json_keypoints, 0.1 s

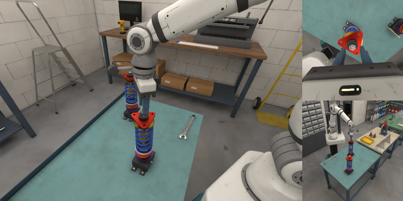R 444 238 340, 1 -1 -100, 95 -32 1, 40. Camera 112 446 652, 66 -47 -59, -56 -82 3
{"arm": {"points": [443.3, 238.8, 460.3, 415.6, 247.6, 340.1, 472.6, 228.6, 340.6]}}

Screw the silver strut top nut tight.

{"arm": {"points": [443.3, 238.7, 460.2, 414.5, 242.2, 340.0, 474.0, 234.2, 340.4]}}
